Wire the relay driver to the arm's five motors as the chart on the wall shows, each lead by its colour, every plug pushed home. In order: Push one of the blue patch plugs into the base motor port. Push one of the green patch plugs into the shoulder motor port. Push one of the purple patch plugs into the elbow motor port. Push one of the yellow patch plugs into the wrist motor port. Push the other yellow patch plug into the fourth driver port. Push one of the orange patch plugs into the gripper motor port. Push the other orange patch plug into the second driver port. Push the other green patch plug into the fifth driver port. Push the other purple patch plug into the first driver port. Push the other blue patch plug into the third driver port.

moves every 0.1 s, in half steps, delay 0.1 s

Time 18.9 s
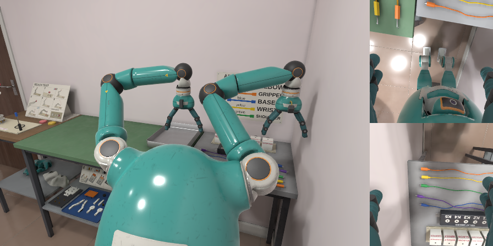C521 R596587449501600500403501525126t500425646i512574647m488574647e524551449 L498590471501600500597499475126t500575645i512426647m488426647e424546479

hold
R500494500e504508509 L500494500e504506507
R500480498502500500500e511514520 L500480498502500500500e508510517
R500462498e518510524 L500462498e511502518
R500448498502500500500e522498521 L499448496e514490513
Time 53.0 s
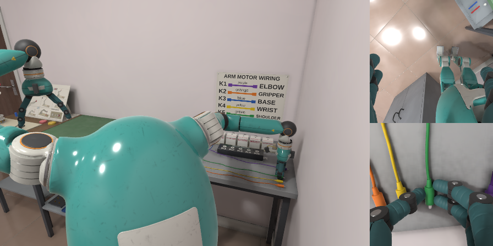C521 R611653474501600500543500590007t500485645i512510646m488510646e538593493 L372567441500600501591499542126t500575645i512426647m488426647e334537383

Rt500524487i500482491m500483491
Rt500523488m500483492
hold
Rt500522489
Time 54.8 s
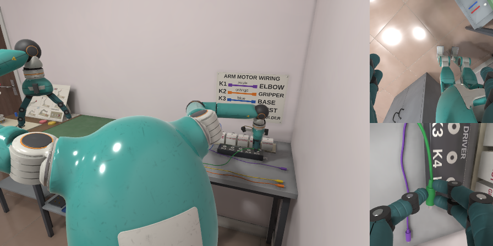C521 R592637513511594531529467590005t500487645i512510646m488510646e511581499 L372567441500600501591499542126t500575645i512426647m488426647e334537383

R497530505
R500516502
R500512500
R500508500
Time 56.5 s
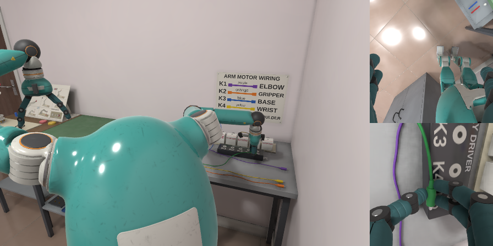C521 R591645516513593534525464590007t500487645i512511646m488511646e509587498 L372567441501600501591499542126t500575645i512426647m488426647e334537383

hold
hold
Rt500503499
Ri500497500
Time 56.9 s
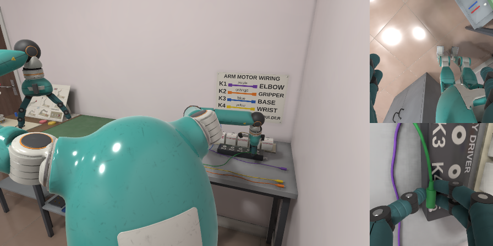C521 R591645516513593534525463590008t500486646i512510645m488511646e509587498 L372567441501600501591499542126t500575645i512426647m488426647e334537383

R500508500t500507497i500494499m500493498
R500502500t500515493i500488496m500487495
R500488500500500500500t500523488i500481492m500481491
R500462500502504501500e499468504
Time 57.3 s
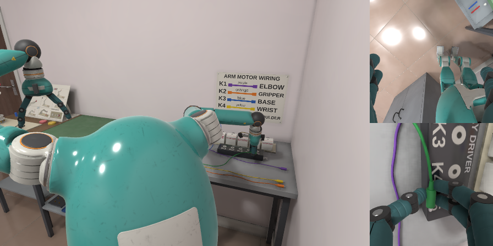C521 R591645516513593534525464590006t500487645i512510646m488510646e509586499 L372567441500600501591499542126t500575645i512426647m488426647e334538383

R499434502507510504500t500520490i500485494m500485494
R495416505513520509500t500517492i500488495m500488495
R494412508517526510500
R491416515519528512500
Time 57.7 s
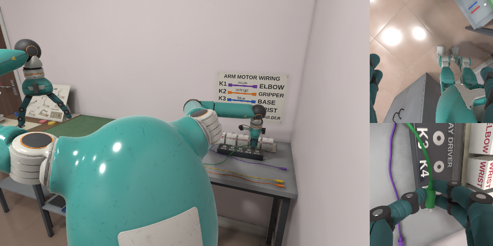C521 R590630517512591539536459584006t500487645i512509646m488510646e508574500 L372567441500600501591499542126t500575645i512426647m488426647e334537383

R488422519519528512500
R485430522519528510500
R481438525519528510500e469448493
R480442529520530507500e463452493
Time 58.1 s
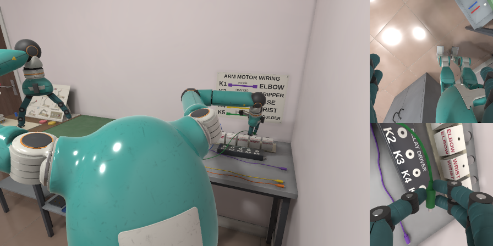C521 R588614521515586550556451567006t500487645i512509646m488510646e504562499 L372567441500600501591499542126t500575645i512426647m488426647e334537383

R481446531520530507500
R479454532518530508500
R478456534518530506500
R476464537517530504500
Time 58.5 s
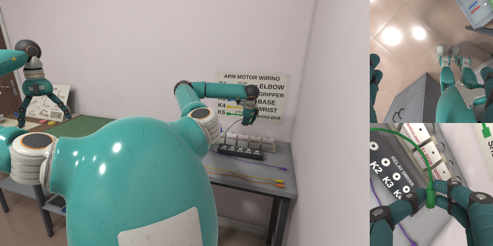C521 R584604527521580557570447548006t500487645i512509646m488510646e497557498 L372567441500600501591499542126t500575645i512426647m488426647e334538383

R477470539519532503500
R477474541521532503500
R477482543521530503500
R477488543523526503500
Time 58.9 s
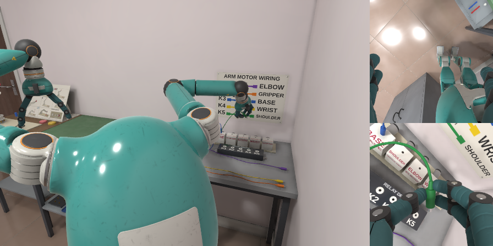C521 R578596537534570563581444519006t500487645i512509646m488510646e483556493 L372567441500600501591499542126t500575645i512426647m488426647e334538383

R477496543525524502500
R480504544530522503500
R484510543532518503500e470528487
R485520539534514504500
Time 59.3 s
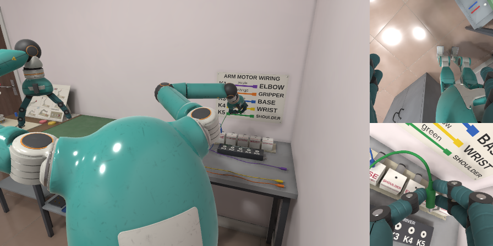C521 R574595546543558569584445494006t500487645i512509646m488510646e475560490 L372567441500600501591499542126t500575645i512426647m488426647e334538383

R488526534534510506500
R491532531534506506500t500518491i500487494m500486494
R493534531537502507500
R493538529535500508500
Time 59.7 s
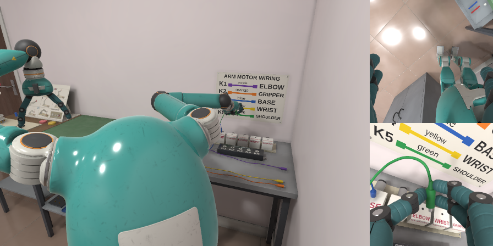C521 R572600553545544578585452477006t500487645i512509646m488510646e473569489 L372567441500600501591499542126t500575645i512426647m488426647e334537383

R496542526535498510500
R497546523536496512500
R499550521536496512500t500520490i500485493m500485493e517574494
R501554520536496512500e520574491
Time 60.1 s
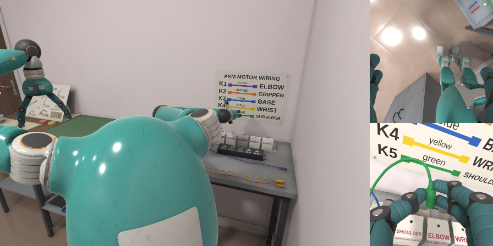C521 R570610559541524588589468467006t500487645i512509646m488510646e475588488 L372567441500600501591499542126t500575645i512426647m488426647e334537383

R501558520534494512500e526576488
R503564520534494514500e532576486
R504566516530494513500e534570486
R504562509521496509500e530558487
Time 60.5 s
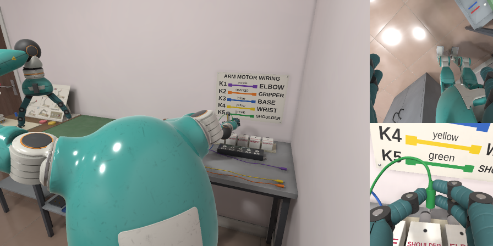C521 R571622564536505593593486465006t500487645i512509646m488510646e481604485 L372567441500600501591499542126t500575645i512426647m488426647e334537383

R503548505514498505500e522540488
R500526502
R500506500502500501500
hold
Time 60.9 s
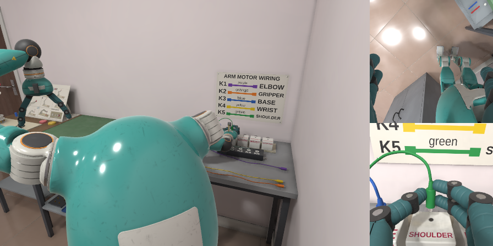C521 R571630565534498594594492466006t500487645i512509646m488510646e484609483 L372567441500600501591499542126t500575645i512426647m488426647e334537383

hold
R502506501
R504514501501498498500
R504518499
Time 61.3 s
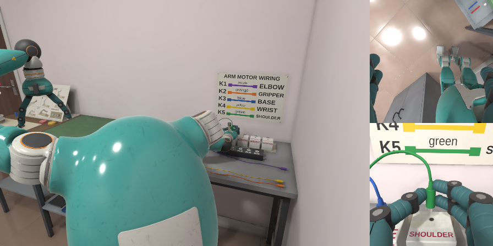C521 R571631565534498594594493466006t500487645i512509646m488510646e485611483 L372567441500600501591499542126t500575645i512426647m488426647e334537383

R502516500
R500514500
R500514500
R498514500
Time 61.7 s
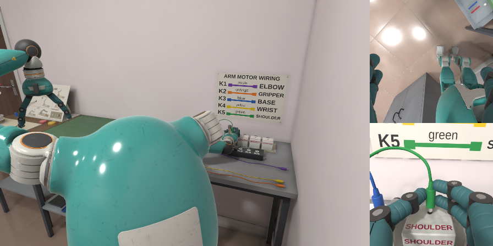C521 R572635565533497594594492466006t500487645i512509646m488510646e486613482 L372567441500600501591499542126t500575645i512426647m488426647e334537383

R500518500t500521489i500484493m500484493
R500522498t500524487i500482491m500482491
R500524498
R500526498
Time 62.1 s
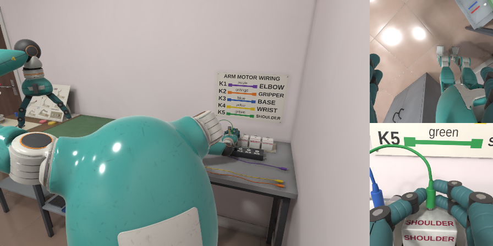C521 R572636565533496594594492466005t500487645i512509646m488510646e487614482 L372567441500600501591499542126t500575645i512426647m488426647e334537383

R500528500
R500524500
hold
hold
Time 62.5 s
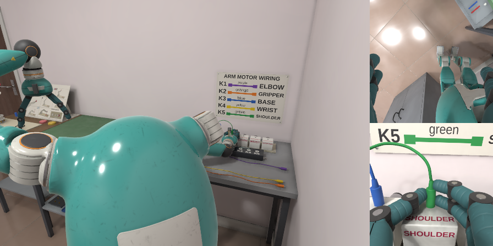C521 R571637565533496594594492466005t500487645i512509646m488510646e488615481 L372567440501600501591499542126t500575645i512426647m488426647e334537383

R500510500t500523488
R500502498t500516492i500488495m500488495e495490505
R500500500t500503498i500500499m500500499
R499502494t500494500i500509500m500508500
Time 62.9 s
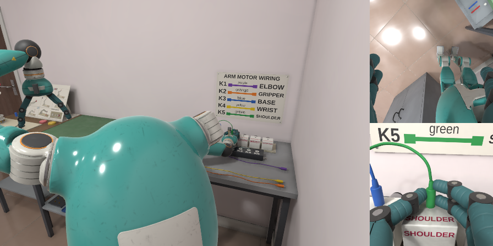C521 R571637565533497594594492466007t500487645i512510646m488511646e487614482 L372567441500600501591499542126t500575645i512426647m488426647e334538383

R491502471t500493501i500510501m500509501
R484502450498502500500t500493501i500510501m500509501
R485494454486502495500t500496501i500505501m500507501
R490488469472504488500t500499500i500501500m500504500e465474498
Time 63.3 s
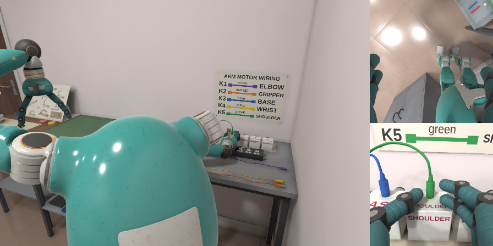C521 R569637557534501594593489466023t500480645i512520647m488520647e481614479 L372567441500600501591499542126t500575645i512426647m488426647e334537383

R497484478466506486500m500501500e469462508
R501488477464506488500m500498500e473460509
R504488476464506488500e480460511
R506486476464504488500m500498500
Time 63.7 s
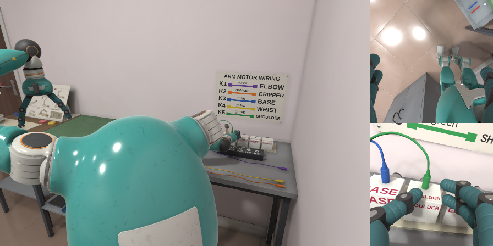C521 R569635552539521590590471467023t500480645i512520647m488520647e475606481 L372567441500600501591499542126t500575645i512426647m488426647e334537383

R510488475463504491500
R512488474463504493500
R512490474463502493500
R514490474461502493500
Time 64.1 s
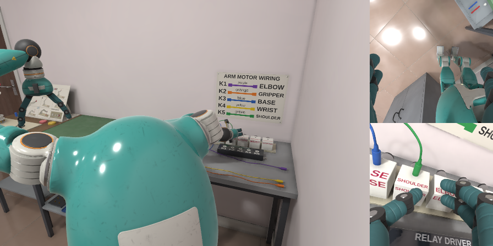C521 R572632546544541580587457475023t500480645i512520647m488520647e474597484 L372567441500600501591499542126t500575645i512426647m488426647e334537383

R518490471462500495500e508442525
R521490468462498495500
R523492468460496497500
R527494467461496499500
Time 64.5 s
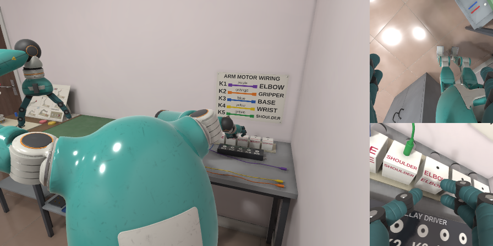C521 R576631539545560566585448489023t500480645i512520647m488520647e476586489 L372567441500600501591499542126t500575645i512426647m488426647e334537383

R528492464463494501500
R532494461463490501500
R536496460464486503500
R539496458466484504500
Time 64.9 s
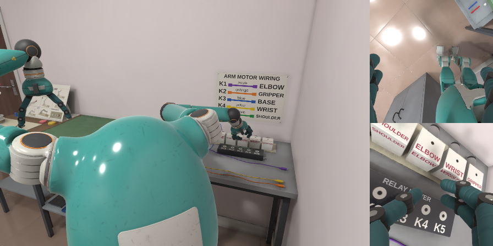C521 R583630531541576551585448509023t500480645i512520647m488520647e485580494 L372567441500600501591499542126t500575645i512426647m488426647e334537383

R541496457468482506500e563480524
R543498457469480508500
R545500456471476509500
R548502453473474509500
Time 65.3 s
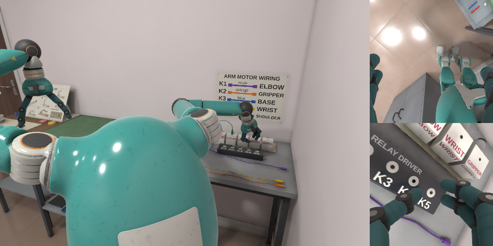C521 R592630521530588537584457533023t500480645i512520647m488520647e499577499 L372567441500600501591499542126t500575645i512426647m488426647e334537383

R548504453475472508500
R548506453478472510500
R552508450478472510500
R554510450480470509500
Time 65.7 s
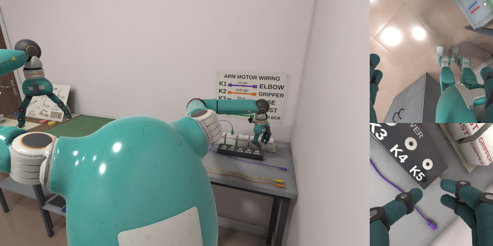C521 R603631511518595525577470557023t500480645i512520647m488520647e517579500 L372567441500600501591499542126t500575645i512426647m488426647e334537383

R556512449482468509500
R556514449482468509500
R556518449482468509500e580510480
R554522450481468507500e575512478
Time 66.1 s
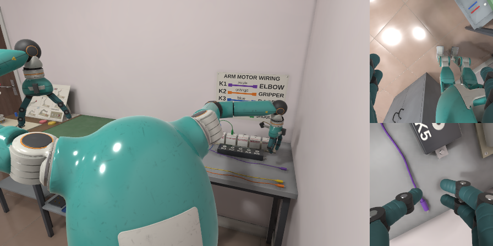C521 R614634499507599514562485577023t500480645i512520647m488520647e536581497 L372567441500600501591499542126t500575645i512426647m488426647e334537383

R549528455481468507500
R542536461483470506500
R529542476487476505500
R514542488490482502500
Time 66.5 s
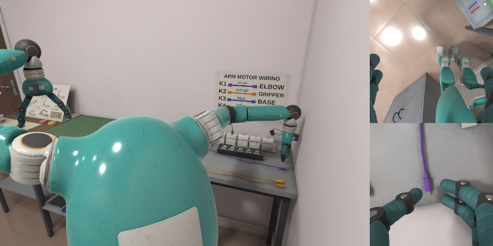C521 R623642491500600502545498589023t500480645i512520647m488520647e548586492 L372567441500600501591499542126t500575645i512426647m488426647e334537383

R503526495
R500510500498496500500
hold
R500500500
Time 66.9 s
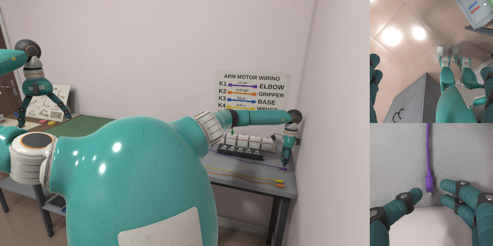C521 R624645490500600499540501592023t500480645i512520647m488520647e549589491 L372567441500600501591499542126t500575645i512426647m488426647e334537383

R498502500
R494516499501502498500
R489532497501504498500
R493534498
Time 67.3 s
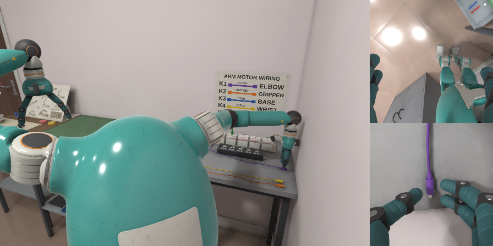C521 R622649490500600500542500591023t500480645i512520647m488520647e547590491 L372567441500600501591499542126t500575645i512426647m488426647e334537383

R498528500
R500522500
R500516500
R500508500
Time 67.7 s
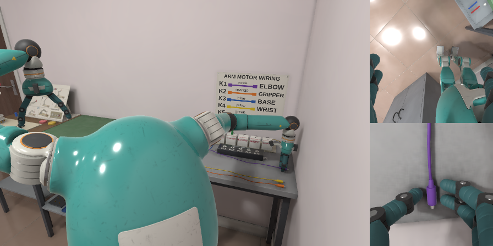C521 R622653490501600500542499591022t500480645i512519647m488519647e547593490 L372567441500600501591499542126t500575645i512426647m488426647e334537383

hold
hold
Rt500504500i500496500m500496500
Ri500495500m500495500
Rt500504500
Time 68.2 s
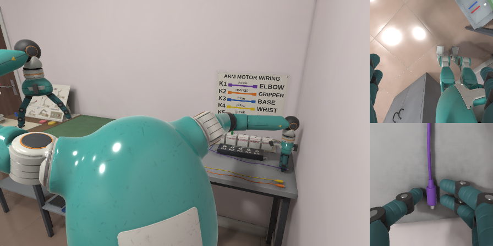C521 R622653490501600500542499591018t500482645i512517646m488517646e547593490 L372567441500600501591499542126t500575645i512426647m488426647e334537383

Rt500504500i500495500m500495500
Rt500504500i500495500m500495500
Rt500504500
Rt500504500i500495500m500495500
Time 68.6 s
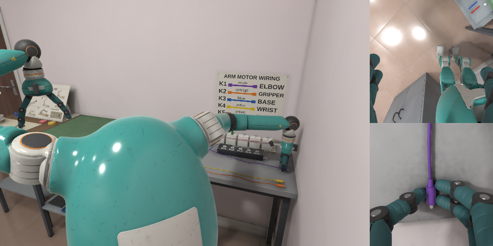C521 R622653490501600500542500591010t500485645i512512647m488512646e547593490 L372567441500600501591499542126t500575645i512426647m488426647e334537383

Rt500501500i500499500m500499500
Rt500509496i500493497m500494497
Rt500518491i500487494m500487494
Rt500524487i500482491m500482491
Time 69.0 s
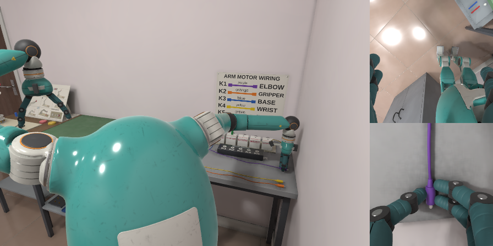C521 R622653490501600500542500591007t500487645i512510646m488510646e547593490 L372567441500600501591499542126t500575645i512426647m488426647e334537383

Rm500483492
hold
hold
R498480500
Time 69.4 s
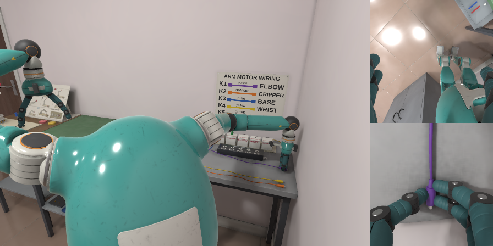C521 R622653490501600500542500591005t500488644i512510645m488510645e547593490 L372567441500600501591499542126t500575645i512426647m488426647e334537383

R495454503504498499500
R478438518509496494500t500519490i500485493m500485493e466464523
R454440532516492490500t500514493i500488495m500489495
R433454547520490491500t500516493m500488495
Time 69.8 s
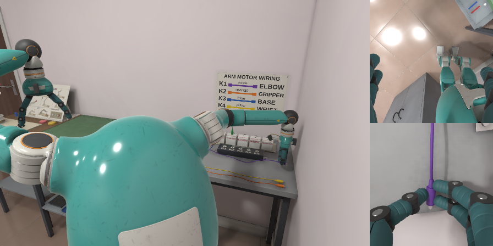C521 R617642494505600507539492592005t500488644i512510646m488510645e540587495 L372567441500600501591499542126t500575645i512426647m488426647e334537383

R425472555523492494500t500515493m500489495
R424482560524492496500
R424486560526492496500t500515493
R428494559521492493500
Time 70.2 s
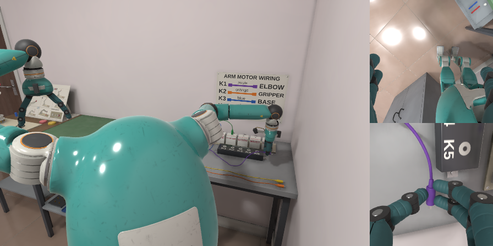C521 R601637506508596525532473591005t500488644i512510646m488510646e522583499 L372567441500600501591499542126t500575645i512426647m488426647e334537383

R433504554516492490500
R455522536510494491500
R479536515505498495500e470514495
R495534505501498498500e489512497
